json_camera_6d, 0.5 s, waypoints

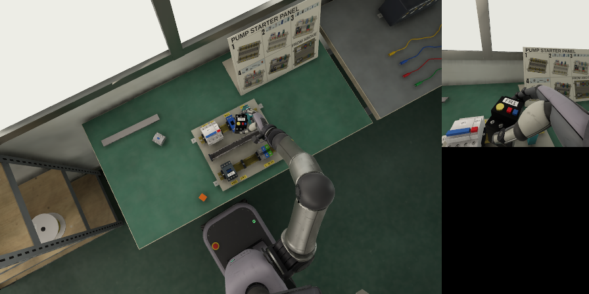R 85 -97 1054, -71 8 70, 5 -99 16, 61, tips 13 0 105, 20 73 106, 5 73 106, -9 36 47. Base. Camera 1204, 0 -16 -99
{"arm": {"position": [0.085, -0.097, 1.054], "rotation": [-0.706, -0.153, -0.692, 0.054, -0.985, 0.163], "gripper": 0.061, "thumb": [0.013, 0.000, 0.105], "index": [0.020, 0.073, 0.106], "middle": [0.005, 0.073, 0.106], "ring": [-0.009, 0.036, 0.047]}, "base": [0.000, 0.000, 0.000]}

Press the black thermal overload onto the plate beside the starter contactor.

{"arm": {"position": [0.087, -0.100, 1.056], "rotation": [-0.705, -0.156, -0.692, 0.055, -0.984, 0.167], "gripper": 0.047, "thumb": [0.014, 0.018, 0.106], "index": [0.019, 0.064, 0.105], "middle": [0.005, 0.062, 0.103], "ring": [-0.009, 0.036, 0.047]}, "base": [-0.006, 0.028, -0.065]}
